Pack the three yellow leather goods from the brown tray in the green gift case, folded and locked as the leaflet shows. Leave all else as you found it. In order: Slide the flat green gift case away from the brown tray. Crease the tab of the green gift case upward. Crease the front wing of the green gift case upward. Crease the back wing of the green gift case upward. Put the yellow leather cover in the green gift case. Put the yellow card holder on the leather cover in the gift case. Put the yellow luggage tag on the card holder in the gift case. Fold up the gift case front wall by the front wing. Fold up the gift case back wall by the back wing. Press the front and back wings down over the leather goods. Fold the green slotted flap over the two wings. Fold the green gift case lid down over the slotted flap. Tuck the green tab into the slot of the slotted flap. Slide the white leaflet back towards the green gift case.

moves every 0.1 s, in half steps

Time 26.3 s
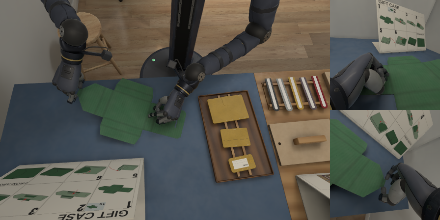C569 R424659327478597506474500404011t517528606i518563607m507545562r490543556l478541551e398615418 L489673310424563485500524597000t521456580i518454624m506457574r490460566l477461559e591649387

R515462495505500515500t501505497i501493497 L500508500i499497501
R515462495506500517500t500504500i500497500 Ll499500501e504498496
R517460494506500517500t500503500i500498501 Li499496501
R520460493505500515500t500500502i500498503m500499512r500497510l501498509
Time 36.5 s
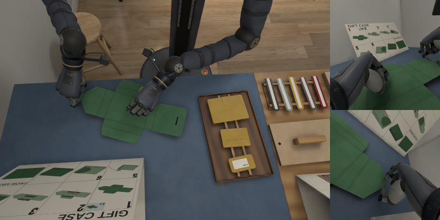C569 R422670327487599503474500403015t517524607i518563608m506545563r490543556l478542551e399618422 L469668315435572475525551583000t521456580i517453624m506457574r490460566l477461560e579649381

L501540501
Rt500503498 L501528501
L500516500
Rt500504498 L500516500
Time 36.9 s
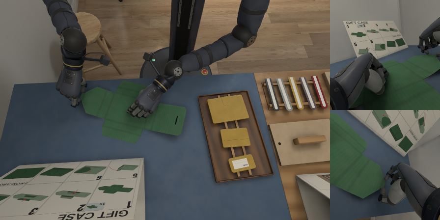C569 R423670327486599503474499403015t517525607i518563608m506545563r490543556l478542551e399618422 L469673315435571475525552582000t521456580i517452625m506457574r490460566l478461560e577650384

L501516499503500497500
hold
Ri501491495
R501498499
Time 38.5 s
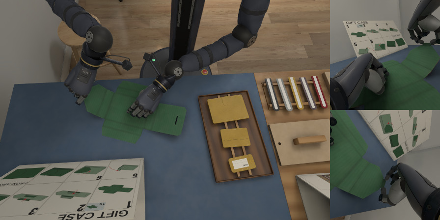C569 R429657326453587513474500404014t516525608i517564609m506545563r490543556l478542551e406621405 L469673315435572475525551582000t521456580i518452625m506457574r490460566l478461560e578650384

R496506499500500494500
R475526504495500479500
R469536507492500471500
R473536505490500469500 Li500502499
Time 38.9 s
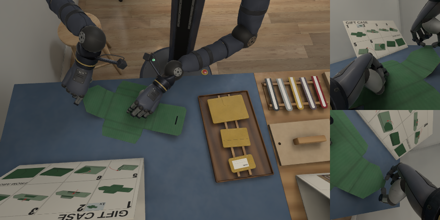C569 R426661326464593510474500403014t516525608i517564609m506545563r490543556l478542551e403620411 L469673315435572475525551582000t521456580i517452624m506457574r490460566l478461560e578650384

R478538504491500468500
R480536504492500471500
R487522502495500482500 Li500503499
hold
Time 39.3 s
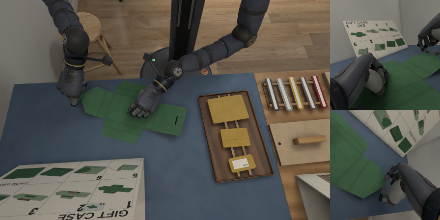C569 R423668327483598505474500403014t516525608i517564609m506545563r490543556l478542551e400619420 L469673315435572475525551582000t521456580i517453624m506457574r490460566l478461560e578650384

Li500502499
Li500501500
Rt501505498i502491496
Rt500502499i500497499 Li499500500
Rt500499500i500501500 Li500501500
Rt500497500i500502500
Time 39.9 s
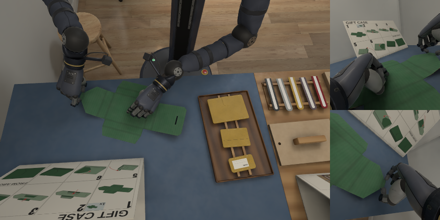C569 R423668327483598504474500403014t516525608i517564609m506545563r490543556l478542551e399619420 L469673315435572475525551582000t521456580i517452625m506457574r490460566l478461560e578650384

Rt500496500i500504500 Li500502499
Rt500494500i499509499m500499503r500499502l500499501
Rt500498499i499507499m500499507r500500504l500500503
Rm500498507r500499503l500499504 Li500501500
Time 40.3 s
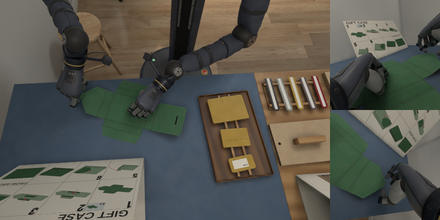C569 R423668327483598504474500403023t516520608i517572608m506544566r490542558l478541552e400619420 L469673315435571475525551582000t521456580i517451625m506457574r490460566l478461560e578650384

Rm500500506r500498506
Rm500500505r500498505l501498505 Li500502499
R499498499500498500500i500499499r500499505 Li500504499
R499480499499488499500r500500502
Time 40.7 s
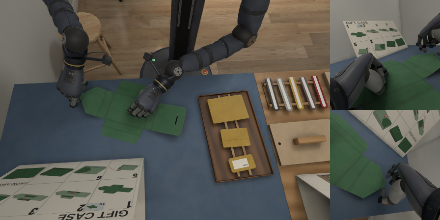C569 R423668327483598504474500403022t516521607i517573608m506543573r490540564l479539558e399619420 L469673315435571475525551582000t521456580i517451625m506457574r490460566l478461560e578650384

R496464499497472494500r500500502l500500502 Li500503499
R494474500498450490500t501501499e462446527 Li501505498
R496492502498434487500
R493502502497430486500
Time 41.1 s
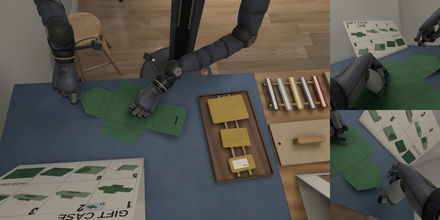C569 R423663327489599498509499400021t517522606i517572607m506544574r490540566l478539560e392609425 L469673315435571475525552582000t521456580i517451625m506457574r490460566l478461560e578650384

R492504500495434487500 Li500503499
R490506499495438487500
R491508498495440487500 Li500503499
R491508498495440487500 Li501506498
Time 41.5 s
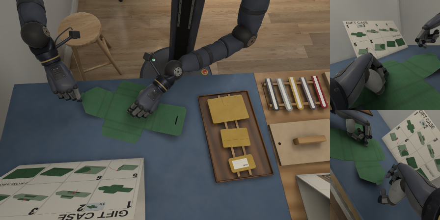C569 R422663328500600492554493416021t517522606i517572607m506544574r490540566l478539560e389603426 L469673315435571475525551582000t521456580i517451625m506457574r490460566l478461560e578650384

R494508497497436489500
R494508497495430487500
R494508497495426485500
R496508496495426485500
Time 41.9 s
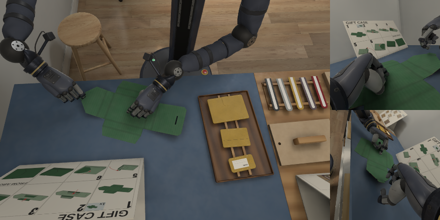C569 R421665328515599492587483454021t517522606i517572607m506544574r490540566l478539560e394608416 L469673315435572475525551582000t521456580i517452625m506457574r490460566l478461560e578650384

R498506496497452492500
R500502497500482497500
hold
hold
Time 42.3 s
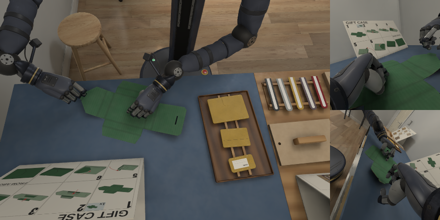C569 R421665327521598494594478475021t517522606i517572607m506544574r490540566l478539560e397610408 L469673315435572475525551582000t521456580i517452624m506457574r490460566l478461560e578650384

hold
hold
R499502499 Li500504498
R497504497
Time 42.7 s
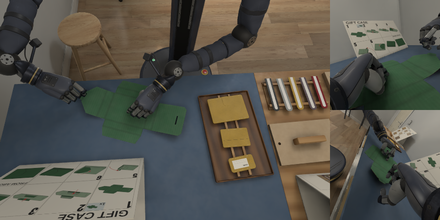C569 R421665327520598494594479475021t517522606i517572607m506544574r490540566l478539560e397610408 L469673315435571475525551582000t521456580i517452624m506457574r490460566l478461560e578650384

hold
Li500503499
hold
R500500500
R501508501t500504500i500496500 Li500502499
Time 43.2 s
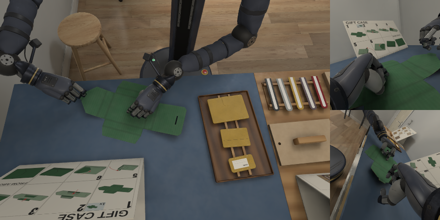C569 R421666327520598494594479475021t517522606i517572607m506544574r490540566l478539560e397610408 L469673315435571475525551582000t521456580i517453624m506457574r490460566l478461560e578650384

R504526501
R507536501t500504500i500496500
R507532501500498500500i500496500 Li500501500
R503528500t500502500i500496500
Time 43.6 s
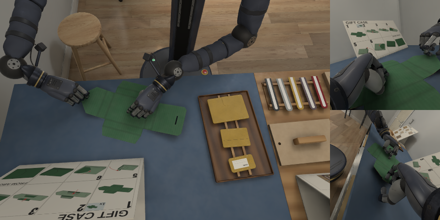C569 R422672328520598494595479475014t517526606i517567607m506544574r490540566l478539560e399612408 L469673315435572475525551582000t521456580i517453624m506457574r490460566l478461560e578650384

R500524500t500502500
R501518499t500503500 Li500503499
Rt500500499i500498500
R503504497t501507497i502492497m500500498r500500498l501500498
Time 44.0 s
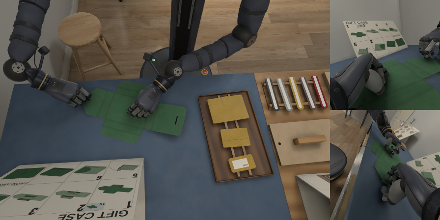C569 R423675328520598495595479475010t517529606i518564607m506544574r490540566l478539560e400614407 L469673315435572475525551582000t521456580i517452625m506457574r490460566l478461560e578650384

R507502495t502514494i503486493m500500497r500500497l501500497
R514502494t502515494i503486493m500500497r500500497
R517502494t500496503i498507503m500500502r500500502l500500502
R518500495t499492504r500500502l500500502
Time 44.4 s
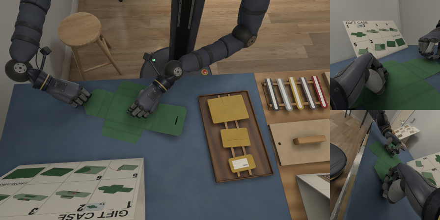C569 R424675327520598494595479475000t518536603i520552602m506543571r490540564l479539557e401614407 L469673315435572475525551582000t521456580i517452625m506457574r490460566l478461560e578650384

Rt499491504r500500502
Rt499495502
Rt499497502
Rt499499501 Li500504498
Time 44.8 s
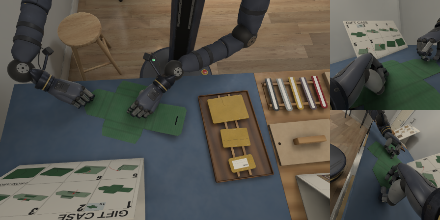C569 R426675327520598494595479475012t517527607i518564607m506544574r490540566l479539559e401614407 L469673315435572475525551582000t521456580i517452625m506457574r490460566l478461560e578650384

Rt500501500
R500504497500500503500
R500506497503500514500t500502499 Li500502499
R503508497507500522500t500502499 Li500501500
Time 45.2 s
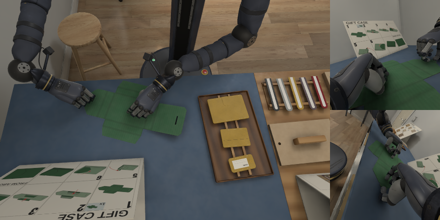C569 R426675327516599495595484475011t518527607i518564607m506544574r490540566l479539559e400614407 L469673315435571475525552582000t521456580i517451625m506457574r490460566l478461560e578650384

R504508496507500522500t500503500
R504506496505500515500 Li500502499
R506504497503500508500t499503500 Li501506498
R507504495502500507500t499504499
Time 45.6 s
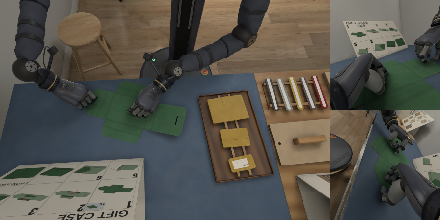C569 R426676327503600499597497475011t518527607i518564607m506544574r490540566l479539559e400612406 L469673315435572475525551582000t521456580i517451625m506457574r490460566l478461560e578650384

R510502495503500511500
R511500494505500515500t500505498i500498500e497488489 Li501506498
R513500495505500518500t500506497i500497499m500500498r500500498l500500499e497484486
R514500494505500521500m500500497r500500497l500500497
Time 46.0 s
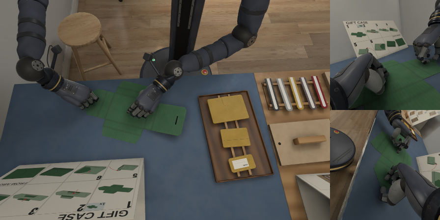C569 R426676327491600502596509474011t518527608i518563607m506543574r490540565l479539559e399610405 L469673315435572475525552582000t521456580i517452625m506457574r490460566l478461560e578650384

R515500495505500518500m500500497
R517502494503500511500i500499500m500500497r500500497
R513504495503498506500t500502500i500503502m500500502r500500502l500500502
Rt500500501m500500502r500500502l500499502
